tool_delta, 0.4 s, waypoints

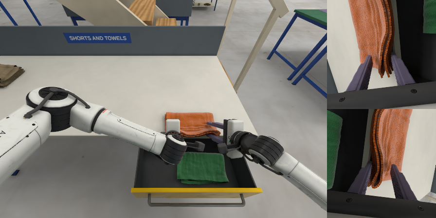R 214 523 326, -23 69 68, 0 -70 71, 45. L 42 524 328, 7 72 69, 0 69 -72, 45. Base. Head 0 49. Camera 1356, 0 76 65, 100 0 0

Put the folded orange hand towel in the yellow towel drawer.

R501498500499500500480 L500502500501500500480 B500500500
